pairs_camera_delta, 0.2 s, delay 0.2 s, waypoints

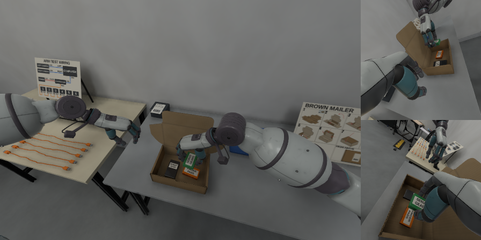R 40 174 577, -3 74 67, -92 -28 27, 43, tips 21 21 153, 30 84 154, 6 85 154. L -242 98 609, 13 72 68, -95 27 -11, 32, tips 21 -32 153, 30 -84 155, 6 -85 154. Base. Camera 655, 0 -75 -66

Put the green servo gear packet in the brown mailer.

R: position x=-72 y=+0 z=+33 rotation rx=+0.4 ry=-0.6 rz=-0.4 grip=-15 thumb thumb_x=+1 thumb_y=+16 thumb_z=-2 index index_x=+0 index_y=-9 index_z=-2 middle middle_x=+0 middle_y=-4 middle_z=-1 | L: position x=-1 y=+0 z=+1 rotation rx=+0.0 ry=+0.3 rz=+0.4 grip=-2 thumb thumb_x=+0 thumb_y=+0 thumb_z=+1 index index_x=+0 index_y=+0 index_z=-1 | base forward=+0 left=+0 turn_left=+0.0
